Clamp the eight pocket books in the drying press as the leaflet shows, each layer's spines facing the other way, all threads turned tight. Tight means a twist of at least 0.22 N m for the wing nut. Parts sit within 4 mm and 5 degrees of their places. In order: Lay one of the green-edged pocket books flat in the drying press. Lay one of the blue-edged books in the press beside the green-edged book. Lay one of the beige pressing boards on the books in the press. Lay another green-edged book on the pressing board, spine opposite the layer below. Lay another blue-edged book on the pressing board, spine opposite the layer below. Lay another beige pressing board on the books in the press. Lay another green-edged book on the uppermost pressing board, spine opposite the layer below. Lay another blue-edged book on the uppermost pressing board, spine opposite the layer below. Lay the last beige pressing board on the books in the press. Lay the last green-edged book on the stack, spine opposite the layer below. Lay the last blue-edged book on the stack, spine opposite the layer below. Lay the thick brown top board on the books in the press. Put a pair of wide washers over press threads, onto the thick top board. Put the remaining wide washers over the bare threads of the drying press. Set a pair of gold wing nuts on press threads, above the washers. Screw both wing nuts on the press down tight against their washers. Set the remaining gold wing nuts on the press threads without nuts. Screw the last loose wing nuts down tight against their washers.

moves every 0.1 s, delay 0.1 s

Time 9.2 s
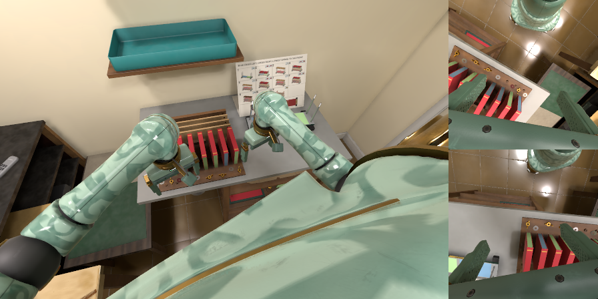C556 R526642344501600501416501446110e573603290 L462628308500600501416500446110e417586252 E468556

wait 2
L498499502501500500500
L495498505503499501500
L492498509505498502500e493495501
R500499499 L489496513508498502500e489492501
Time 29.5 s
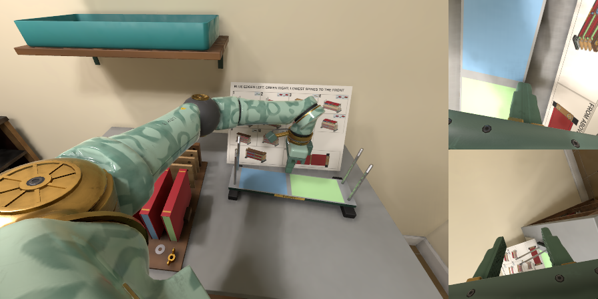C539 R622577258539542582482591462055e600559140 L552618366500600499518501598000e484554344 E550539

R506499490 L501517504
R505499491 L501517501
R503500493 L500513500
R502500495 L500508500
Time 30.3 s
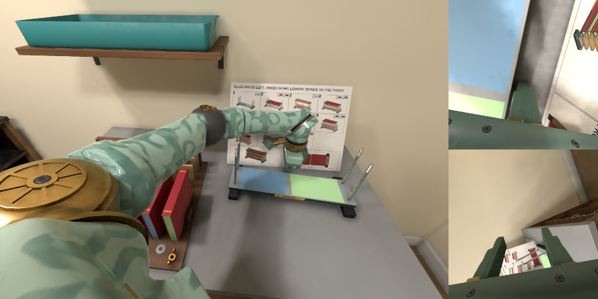C539 R626577253539542582482591462055e598556137 L553626369501600500518499598000e486558343 E550539

L499504497
L499504494
L498504489
L496505482
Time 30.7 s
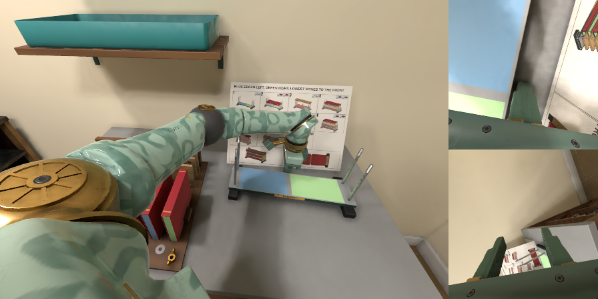C539 R625577253539542582482591462055e598556136 L552626368501600501518499598000e485558342 E550539

L496505479
L495505472
L494505469
L495505472
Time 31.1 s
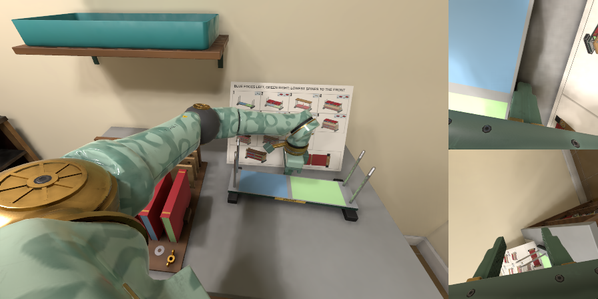C539 R625577253539542582482591462055e598556136 L551625362501600501518498598000e481558343 E550539

L497505482
hold
L499504494
L500504498
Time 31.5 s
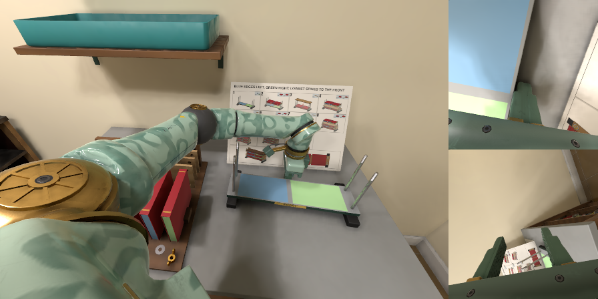C539 R625577253539542582482591462055e598556136 L551626360501600501518499598000e480559344 E550539

L501500503
L502494506
L502482505
L499471498
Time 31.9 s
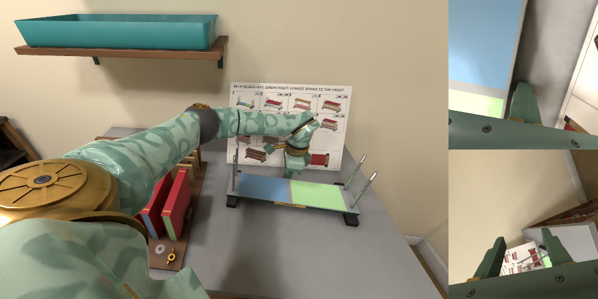C539 R625577253539542582482591462055e598556136 L551624362500600500518500598000e481558344 E550539

L497463486
L495463476
L495470477
L496480483499500501500
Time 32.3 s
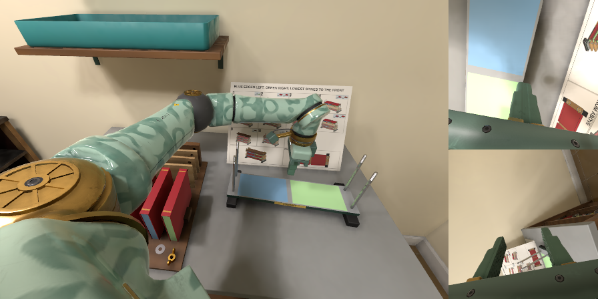C539 R625577253539542582482591462055e598556136 L550608355501600501518499598000e477550347 E550539

L498490490
hold
hold
hold
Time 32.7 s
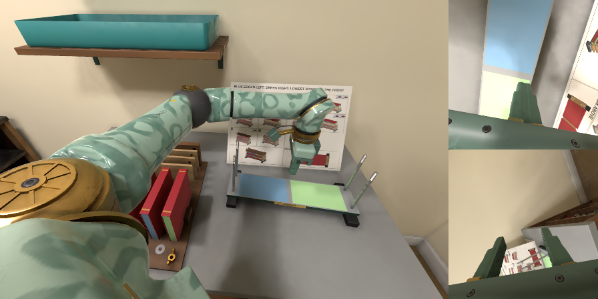C539 R625577253539542582482591462055e598556136 L549606352500600500518500598000e477549347 E550539

L500490500
L500478499
L500462499500501500500
L500451498500503500500
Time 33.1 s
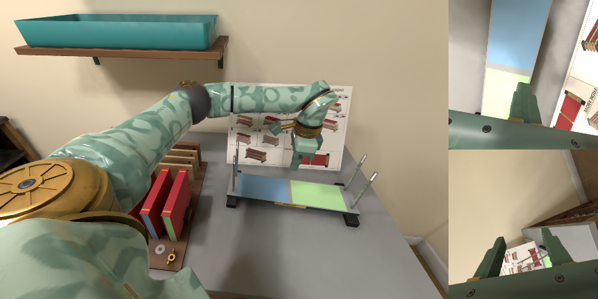C539 R625577253539542582482591462055e598556136 L549599352500600500519500598000e477546347 E550539

L499455491500509500500
L499468483500517500500
L498482477499525500500
L497490473499529500500
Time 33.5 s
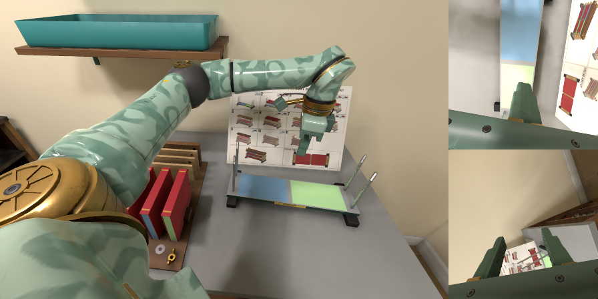C539 R625577253539542582482591462055e598556136 L549582346500600500542500591000e477535347 E550539

L496494472499531500500
L495494472500532500500
L494495472500532500500
L494494472499532500500
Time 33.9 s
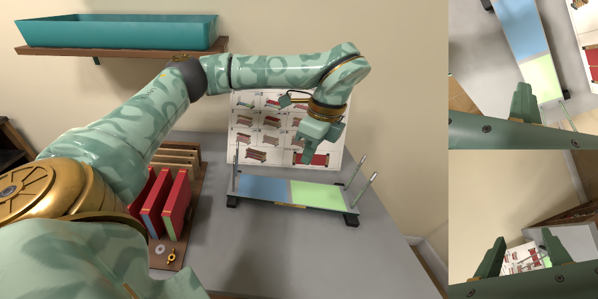C539 R625577253539542582482591462055e598556136 L547580333500600501579499561000e476532347 E550539

L493494473499531500500
L493495473499531500500
L492495474499531500500
L491494474499531500500
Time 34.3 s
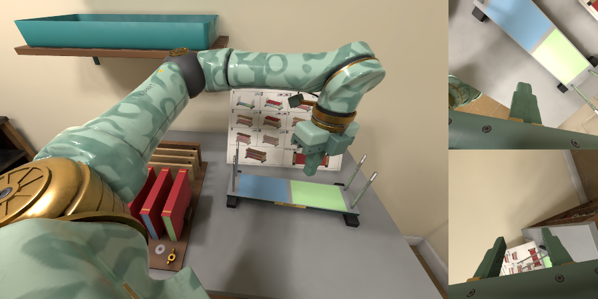C539 R625577253539542582482591462055e598556136 L544577322500600500598500519000e476530347 E550539

L490494475499530500500
L491495477499529500500
L493496483500521500500
L495497489500513500500
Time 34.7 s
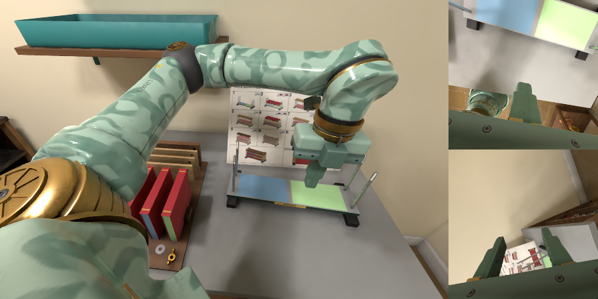C539 R625577253539542582482591462055e598556136 L541576313500600500598500481000e476528346 E550539

L497499495500506500500
hold
hold
hold
B498501501
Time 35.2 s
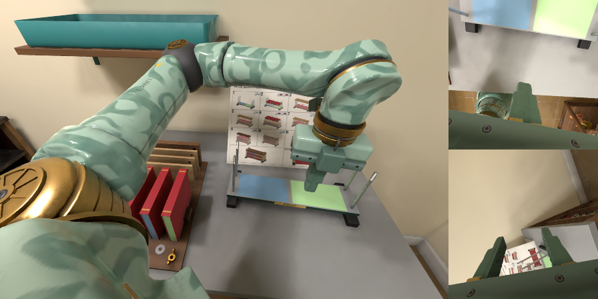C539 R625577253539542582482591462055e598556136 L540575311500600500596500473000e476527346 E550539

B491506505
B482512511
B473518516
B465523521
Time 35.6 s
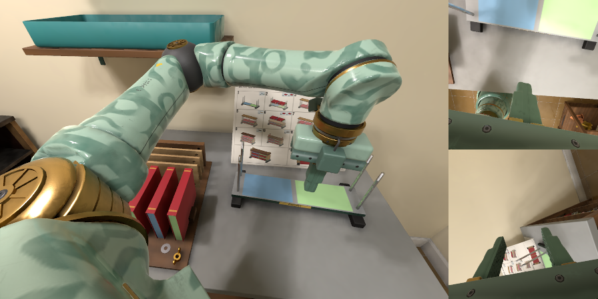C539 R625577253538542582482591462055e596556137 L540575311500600500596500473000e473527346 E550539

B459526524
B456528526
B455528526
B456527525
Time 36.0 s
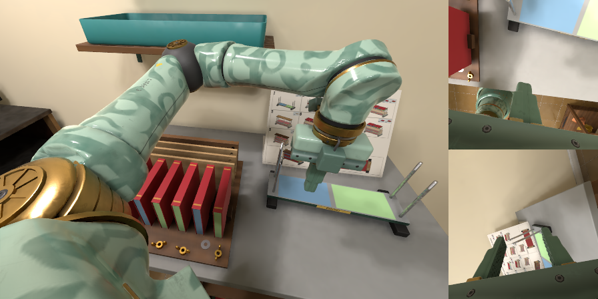C539 R625577253539542582482591462055e598556136 L540575311500600500596500473000e476527346 E550539

B461525523
B467522519
B476516514
L502500500 B485510509
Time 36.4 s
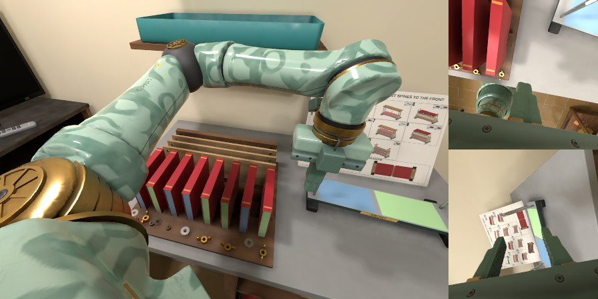C539 R626577253539542582482591462055e599556136 L540575311501600500596500473000e477527346 E550539

hold
hold
hold
hold
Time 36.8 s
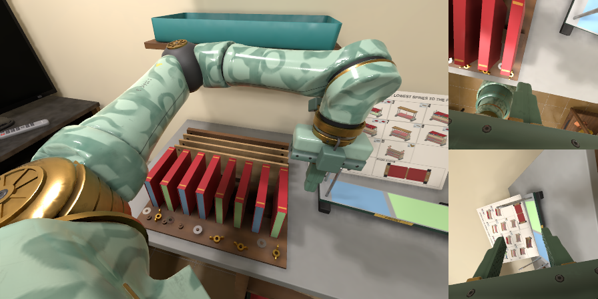C539 R625577253539542582482591462055e598556136 L540575311500600500596500473000e476527346 E550539

hold
hold
hold
E496499
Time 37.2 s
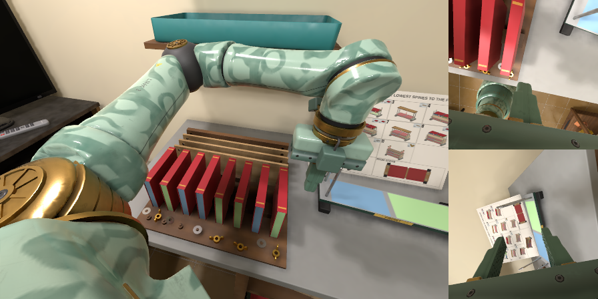C539 R625577253539542582482591462055e598556136 L540575311500600500596500473000e476527346 E550539

E476498
E445497
E414496
E397495
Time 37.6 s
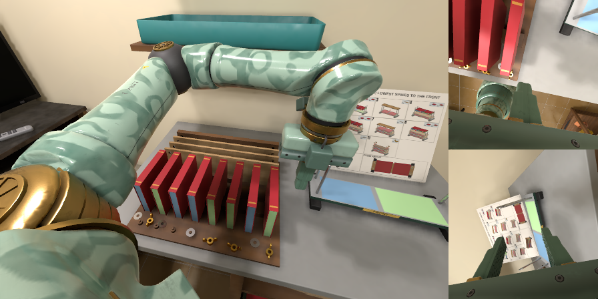C539 R623577264532542585485591460055e605556145 L532575315500600500598500482000e466527344 E546538

E399495
E423496
hold
hold
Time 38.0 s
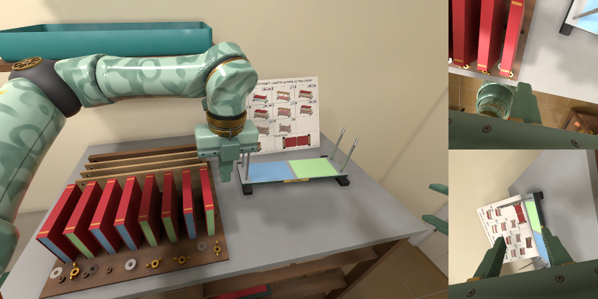C538 R597578311495542590502591458055e629557196 L493576322500600500597500523000e421528321 E522537

hold
hold
hold
hold
hold
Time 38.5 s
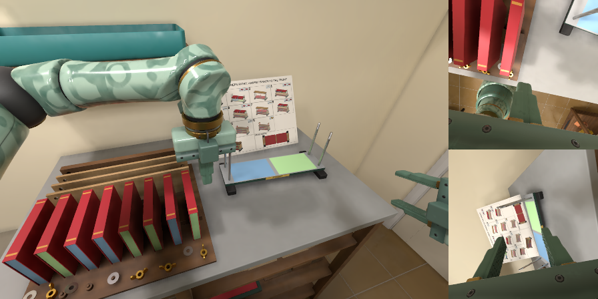C537 R591578318488542590505591458055e630557205 L487576321500600500596500529000e415528316 E518537

R493499503 L496503506500500500535
R485499506 L491507514
R472499511 L483514525
R462500515 L476520535
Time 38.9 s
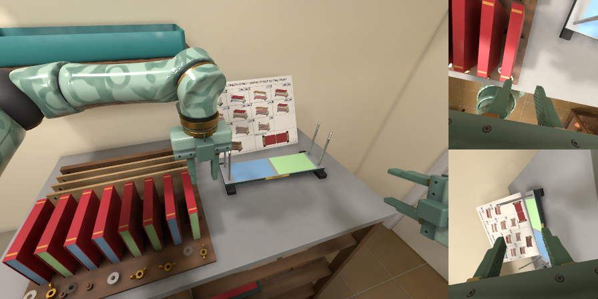C537 R586578320489542590505591458055e630559208 L484578325500600500596500529035e413528316 E518537

R456500515 L470523538
R456499512 L469521536
R466499507 L476515526
R478498504 L484510516
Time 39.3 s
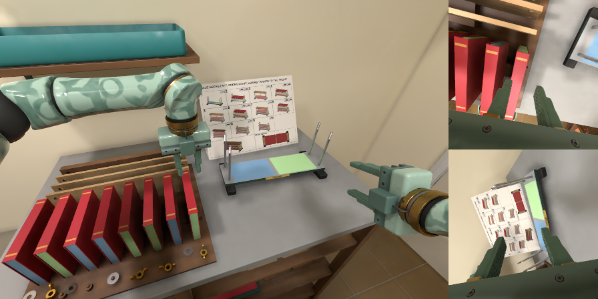C537 R568578326488542590505591458055e625569224 L473587341500600500596500530035e406533313 E518537

R490499501 L493504507
R497500499500499500500 L498500502500500500500
R500500499
hold
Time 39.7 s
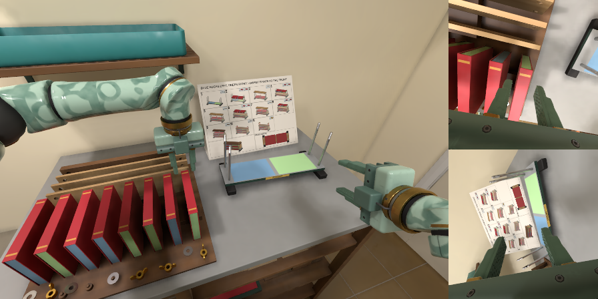C537 R564578327488542590506591458055e622572229 L469589344500600500596500529035e404534313 E518537

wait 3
R500499499 L500499499
hold
L500499499
hold
hold
L501507498
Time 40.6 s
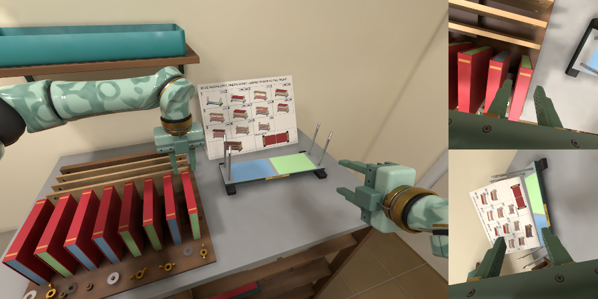C537 R565578326488542590505591458055e622572229 L470589344500600500596500529035e404534313 E518537

L502515498500501500500
L502524497
L502529497
L501529498
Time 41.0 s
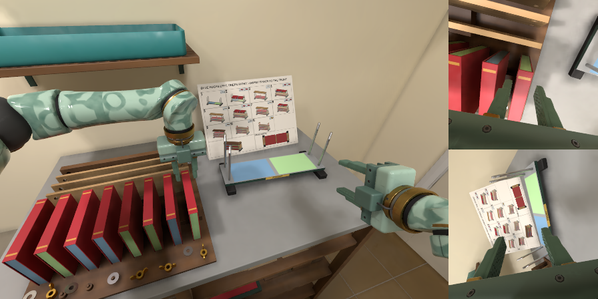C537 R565578326488542590505591458055e622572229 L470597343500600500596500529035e404537313 E518537

L501525499
L500518500
L499511500501500500500
L499505499
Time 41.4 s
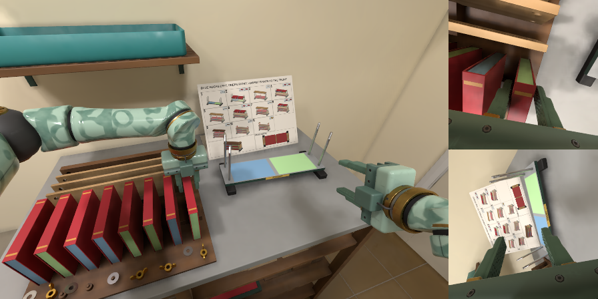C537 R565578326488542590505591458055e622572229 L471606343500600500596500529035e405543314 E518537

hold
hold
L500499500
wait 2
L500499499500500500465
hold
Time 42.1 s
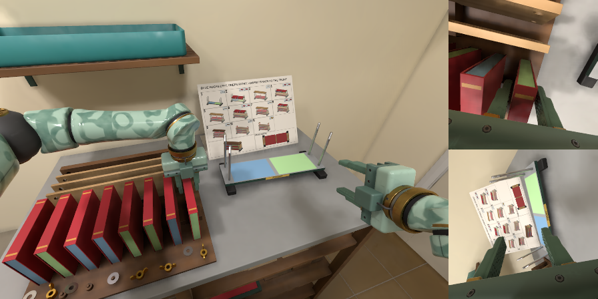C537 R565578326488542590505591458055e622572229 L471607343500600500596500529035e405543314 E518537

L500500500
hold
L501495500
L501486500
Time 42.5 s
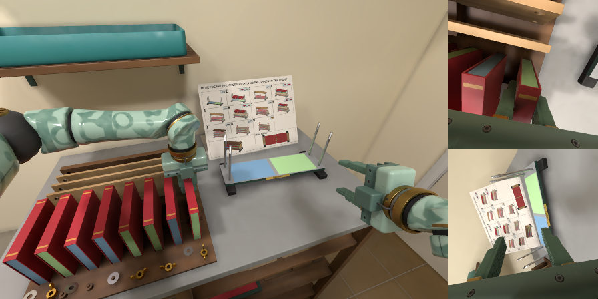C537 R565578327488542590506591458055e622572229 L471607343499600500596501529022e405543314 E518537

L501470500
L501452500
L501441500
L501438500
